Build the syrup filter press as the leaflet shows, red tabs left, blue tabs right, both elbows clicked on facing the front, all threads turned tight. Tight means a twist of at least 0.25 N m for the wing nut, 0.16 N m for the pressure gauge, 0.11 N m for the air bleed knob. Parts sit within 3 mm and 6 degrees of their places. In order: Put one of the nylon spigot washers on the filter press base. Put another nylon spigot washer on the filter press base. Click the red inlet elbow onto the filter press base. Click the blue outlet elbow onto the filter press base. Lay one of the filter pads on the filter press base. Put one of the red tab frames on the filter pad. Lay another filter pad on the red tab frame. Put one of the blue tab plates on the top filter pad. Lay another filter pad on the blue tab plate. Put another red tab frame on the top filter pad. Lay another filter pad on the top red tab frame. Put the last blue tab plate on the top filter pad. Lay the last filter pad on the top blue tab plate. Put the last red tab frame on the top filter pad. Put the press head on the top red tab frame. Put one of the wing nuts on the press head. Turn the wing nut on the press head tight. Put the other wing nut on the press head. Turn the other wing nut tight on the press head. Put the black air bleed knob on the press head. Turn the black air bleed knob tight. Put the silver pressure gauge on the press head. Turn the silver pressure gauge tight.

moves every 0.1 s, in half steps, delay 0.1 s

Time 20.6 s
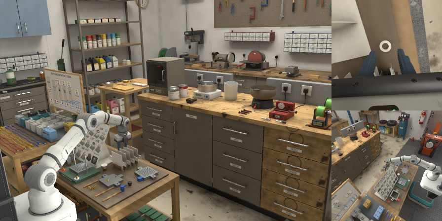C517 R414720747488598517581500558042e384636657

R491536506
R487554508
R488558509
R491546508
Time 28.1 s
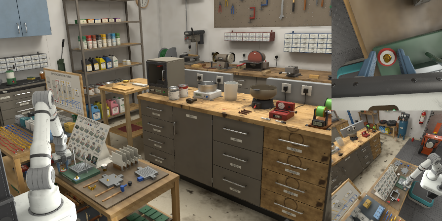C517 R322727696488598517581500559042e336595633

R489450522502468497500
R479456544506442492500
R467470568508422489500
R459480582510412487500
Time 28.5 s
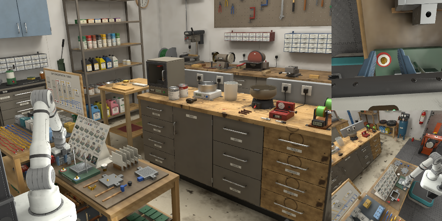C517 R319718702487598516561495579042e336593630

R456488589510408487500
R457490590511406486500
R457490590512406484500
R456492592510408483500
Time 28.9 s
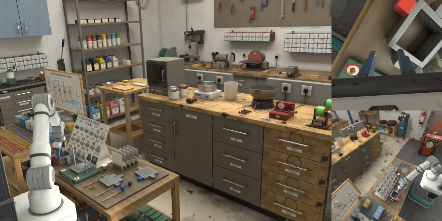C517 R311715721487598514498486599042e332600639

R456494595509408482500
R456496595510408480500
R456498595510408480500
R456502595508410479500
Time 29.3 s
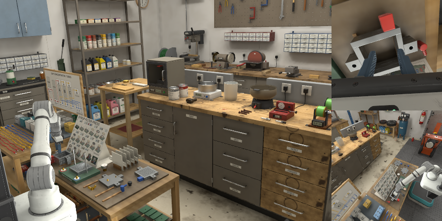C517 R301713743493599513430486570042e325617653

R459504594507414478500
R460506590507420478500
R470518570505438484500
R484534545503462490500
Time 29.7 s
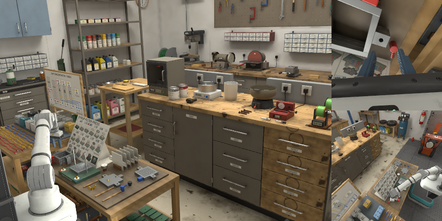C517 R293715760501599514402498521042e318640664

R495530524504482495500
R497516510
hold
R500502500500500500500
